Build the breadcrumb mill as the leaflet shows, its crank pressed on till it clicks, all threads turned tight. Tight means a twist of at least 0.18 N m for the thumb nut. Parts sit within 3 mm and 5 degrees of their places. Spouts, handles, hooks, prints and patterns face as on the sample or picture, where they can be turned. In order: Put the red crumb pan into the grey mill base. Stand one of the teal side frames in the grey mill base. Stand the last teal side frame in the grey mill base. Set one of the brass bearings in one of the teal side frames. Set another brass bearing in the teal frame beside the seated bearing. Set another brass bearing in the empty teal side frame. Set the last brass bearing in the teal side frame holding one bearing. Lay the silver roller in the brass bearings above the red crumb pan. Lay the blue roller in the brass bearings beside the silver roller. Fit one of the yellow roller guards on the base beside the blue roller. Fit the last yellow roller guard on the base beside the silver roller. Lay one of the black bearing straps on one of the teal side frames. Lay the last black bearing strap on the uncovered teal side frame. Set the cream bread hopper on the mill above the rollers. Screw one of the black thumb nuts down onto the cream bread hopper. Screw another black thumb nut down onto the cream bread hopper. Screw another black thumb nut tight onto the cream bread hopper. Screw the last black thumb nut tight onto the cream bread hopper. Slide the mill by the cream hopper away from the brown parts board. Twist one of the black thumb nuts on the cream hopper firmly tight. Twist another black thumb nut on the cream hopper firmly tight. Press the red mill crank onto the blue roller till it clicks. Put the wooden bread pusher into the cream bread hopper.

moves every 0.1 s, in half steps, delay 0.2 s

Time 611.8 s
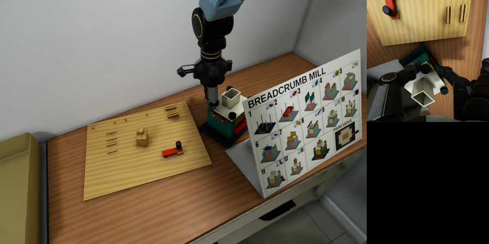C548 R518626389499600505487495599030t500471676i530624657m500525678r470622659e545464321

R502498501500462500500
R501498503500464500500
R501500503500464500500t500502499
R501500503499464502500t500503499
R503500503501464503500
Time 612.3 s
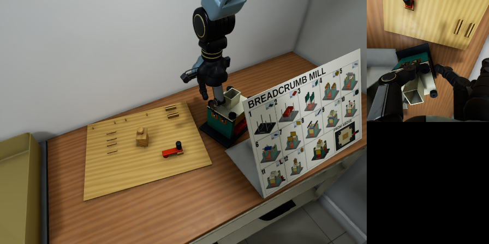C548 R518626388498600504451495587032t500470676i530624657m500526678r470622659e552464325

R503498503502468501500t500504499
R503498503500482500500
R500500504500494500500t500505499
hold
hold
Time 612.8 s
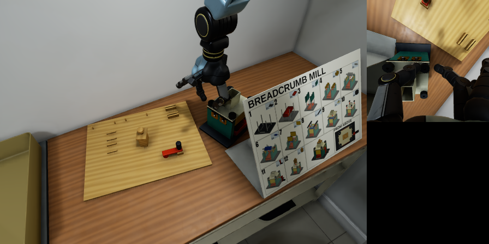C548 R518626388496600503431495572032t500470676i530624657m500526678r470622659e556464327

R500498504500486500500t500506499
R500498504500472500500
R500500504502478501500
hold
Rt500506498
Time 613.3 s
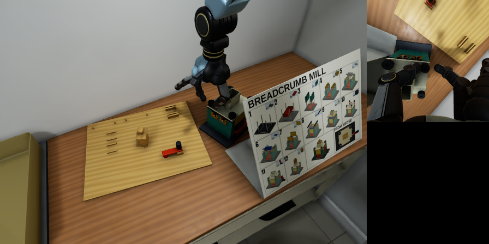C548 R519626388496600503424495565031t500471676i530624657m500526678r470622659e558464328

hold
Rt500504499m500499500r500502498
R501498503t500502499m500496500
R504500502t500501500
R506500501m500496500r500503497
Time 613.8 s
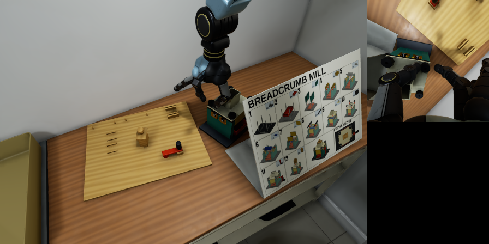C548 R519626388496600503421495562030t500471676i530624657m500525678r470622660e559464328

R507500499t500501500m500496500
Rm500496500
R503500499m500496500
Rm500495500
Rt500504499m500496498
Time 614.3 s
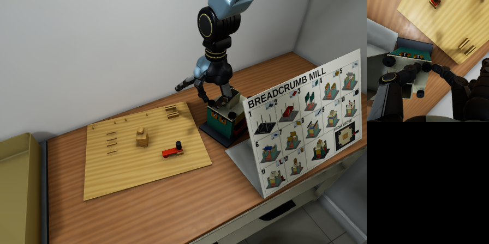C548 R520626388496600503422494562024t500472676i530624657m500519678r470621661e559464328

Rt500513496i500495504m500482492r500501499
Rt500523491i500493506m500468483r500498502
Rt500528487i500492506m500458475r500494505
Ri500492506m500459476r500493506
Rt500527488i500492506m500458476r500492506
Ri500492505r500494505
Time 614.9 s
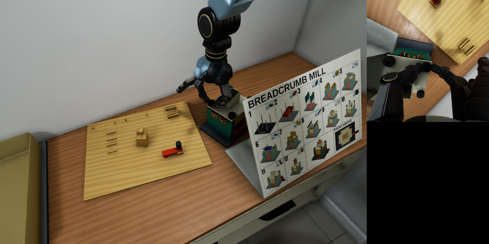C548 R520626388496600503422494562017t500477675i530617663m500517677r470617664e559464328

Ri500492505r500495504
Ri500492505r500497502
Ri500492505
Ri500492504r500499500
R500496500i500491504r500498501
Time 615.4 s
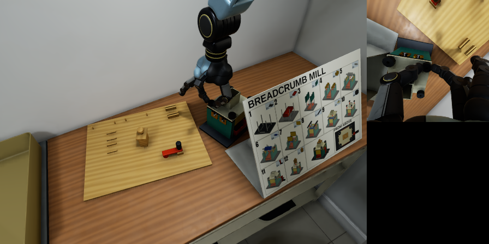C548 R520626388496600503422494562017t500477674i530606670m500517677r470608670e559464328

Ri500493504r500497502
Rr500495503
R503496499
Rr500498501
R500496500498504499500i500499500r500499501
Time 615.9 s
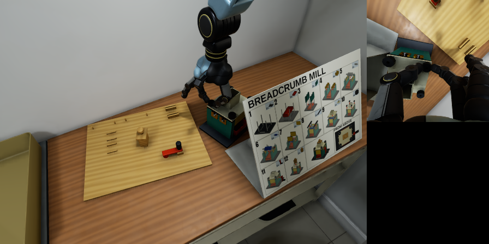C548 R520626388496600503422494562017t500477675i530596676m500517677r470604672e559464328

R500496500498518499500
R502496501500530500500
R503496499500536500500r500503498
R503496499500536500500r500505497
R503496499500536500500
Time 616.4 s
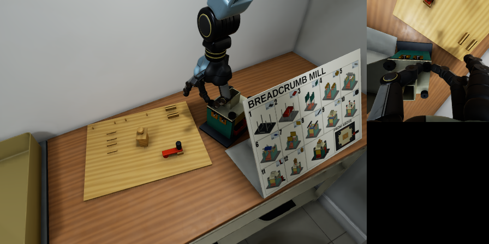C548 R520626388496600504435495576017t500477675i530594676m500517677r470603674e557463327

R501496498500536500500r500501499
R503496499500536500500r500501499
R503496499500536500500
R503496499500536500500r500498501
R503496499500536500500
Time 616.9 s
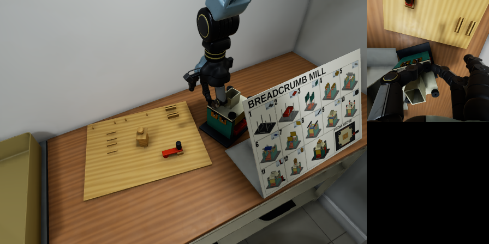C548 R520626388497600505461494592017t500477675i530594676m500517677r470607671e552463324

R501496498498536499500r500495503
R503496499499536497500
R503496499501536498500
R501496498500536500500
R503496499500536500500
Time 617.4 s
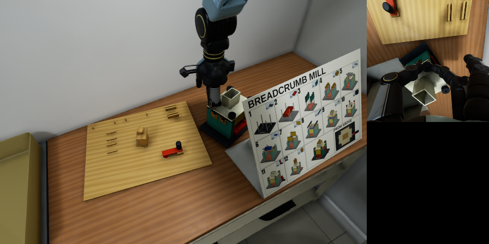C548 R520626388500600505493495600017t500477675i530594676m500517677r470603673e546464321

R503496499500532500500
hold
hold
R502500501
hold
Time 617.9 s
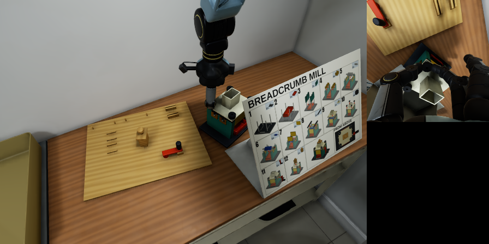C548 R520626388501600505517494598017t500477675i530594676m500517677r470602673e541464319

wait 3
Rt500514495m500477490
Rt500499500m500499500
Rm500501500
R501500498
Rt500500499
Rm500500499
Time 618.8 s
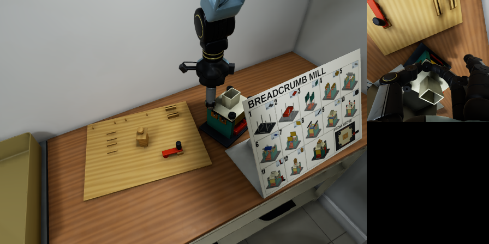C548 R521626389501600505517495598021t500474675i530594676m500518678r470602673e541464319

Rt500498500m500501500
hold
R501498498500492500500m500501500
R500496496498478499500t500499500
R500496496498468499500t500501500
R501496498500464500500t500502500m500499499
R500498500500462500500t500503500m500498499
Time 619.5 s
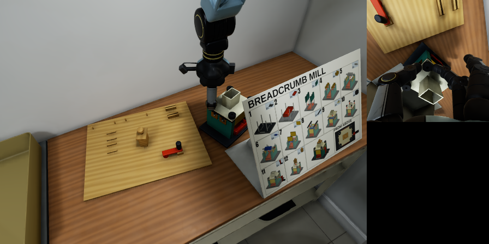C548 R520626388501600505510495599025t500473675i530594676m500521678r470602673e543464319

R500500500500462500500m500497499
R500500500500464500500
R498500499500464500500t500501500m500496499
R499500497500464500500
R500500500500464500500
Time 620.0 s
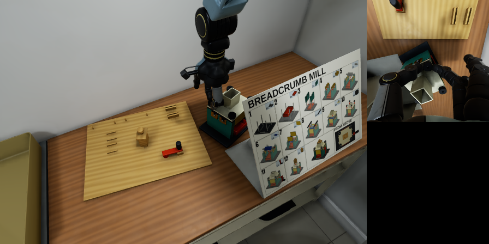C548 R521626388499600505475495597024t500475675i530594676m500522677r470602673e548463322

R500500500500472500500m500496499
R503500499500486500500m500496499
R501500498m500496499
hold
hold
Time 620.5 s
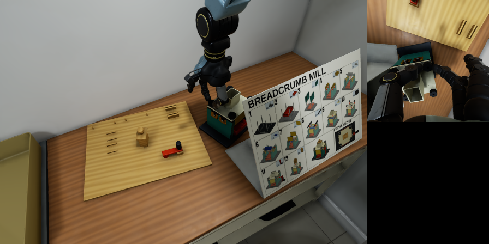C548 R520626388498600505450495587022t500475675i530594676m500521677r470602673e552463324

Rt500501501i500530481m500501500r500522483
Rt500502501m500501501
Rt500503501m500501501
Rt500504500r500508494
Rt500499500m500499500
Rt500510496i500499501m500482493r500497503
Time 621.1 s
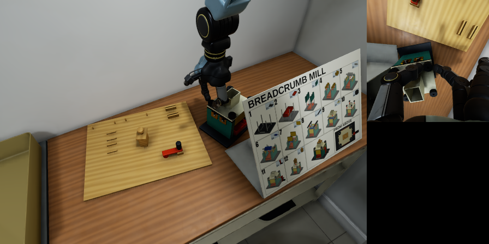C548 R520626388498600505450495587023t500477676i530622659m500522678r470622659e553463324

Rt500520491i500495504m500466484r500494506
Rt500529486i500491507m500457475r500491508
Ri500492507m500459477r500491507
Ri500492506m500459477r500492506
Ri500492506r500492506
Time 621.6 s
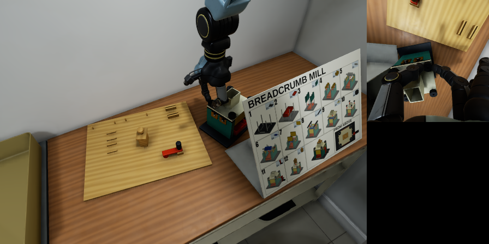C548 R520626388498600505450495587017t500479675i530619662m500519677r470619662e553463324

Ri500492505r500493505
Ri500492505
Ri500493504r500498501
Ri500493504
R500502500
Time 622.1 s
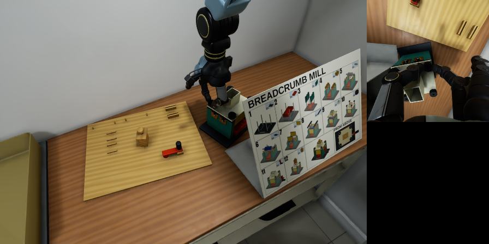C548 R520626388498600505450495587017t500479675i530607670m500519677r470608670e553463324

Ri500495503r500497502
hold
hold
R500500500500512500500
R500500500500524500500
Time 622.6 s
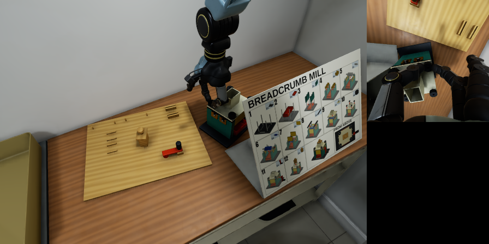C548 R520626388498600505450495587017t500479675i530600675m500519677r470606672e553463324

R500502500500526500500
R500502500500526500500
R500500500500528500500
R500500500500526500500
R500502500500520500500
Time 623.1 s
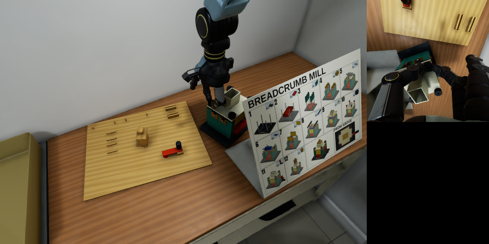C548 R520626388499600505466495594017t500479675i530599675m500519677r470604673e550463323

R500502500500514500500
R500500500500510500500
R500500500500510500500
R500502500500510500500
R500502500500510500500
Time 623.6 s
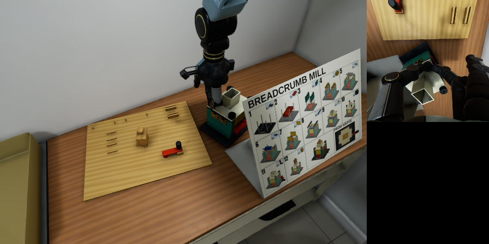C548 R520626388499600505482495598017t500479675i530599675m500519677r470604673e547463321

R500500500500512500500
R500502500500512500500
R500500500500496500500
hold
hold
